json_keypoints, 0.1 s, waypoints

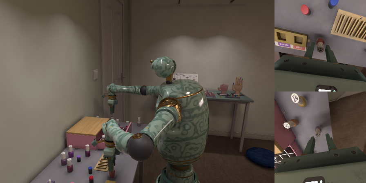R 575 -330 111, 1 0 -100, 1 -100 0, 37. L 368 319 64, 0 0 -100, 2 -100 0, 37. Base. Camera 97 1113 661, 17 -96 -23, -98 -18 1
{"right": {"points": [573.9, -330.8, 231.0, 574.3, -302.2, 111.1, 575.0, -358.8, 110.9]}, "left": {"points": [368.3, 318.4, 184.3, 368.4, 290.4, 64.2, 367.4, 347.0, 64.3]}, "base": [0.0, 0.0, 0.000]}

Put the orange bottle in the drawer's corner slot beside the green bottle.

{"right": {"points": [573.4, -330.9, 230.9, 573.8, -302.1, 111.0, 574.5, -358.8, 110.8]}, "left": {"points": [369.0, 318.6, 183.7, 368.6, 308.7, 63.7, 368.2, 328.7, 63.7]}, "base": [-0.1, 0.0, 0.000]}
